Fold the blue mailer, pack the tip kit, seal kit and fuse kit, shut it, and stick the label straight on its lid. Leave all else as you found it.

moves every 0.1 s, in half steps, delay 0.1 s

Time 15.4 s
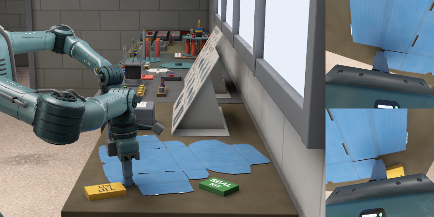C514 R479628567511599503526500403000e449566493 L460628653499600501514501401000e414552708

R496484512530508488500
R497480514538506496500 L504502496
R496474521538504503500
R495470529534500508500 L504502497
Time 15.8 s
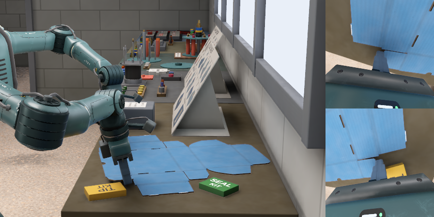C514 R479625568519595523521519404000e442566484 L460628654499600501515501401000e414552708

R492468538529498510500
R490476551522496513500 L503502499
R489486559513494515500
R489494557503494517500
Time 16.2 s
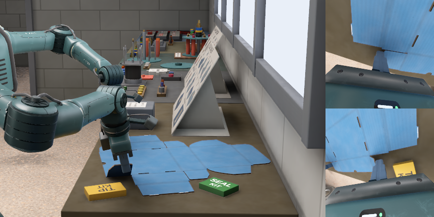C514 R477619576510591540520537409000e444566485 L461628654500600500514500401000e413552709

R487502558496492521500
R488514556495492520500
R489524550496492518500
R492532538
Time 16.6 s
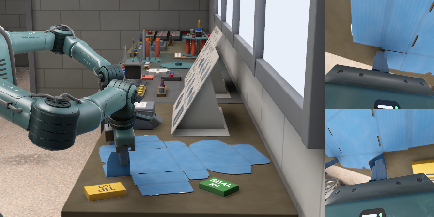C514 R474620588496593538520538410000e452569497 L461628654500600500514500401000e413552709

R496536527500498504500 L501502498
R496536516 L502502496
R498532508 L503502495
R498524504
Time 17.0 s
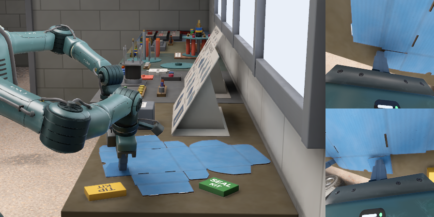C514 R473626593492593537520538410000e453572501 L461628654500600500514500401000e413552709

R499526502 L502502492
R499526502
hold
hold
L504500493498500495500
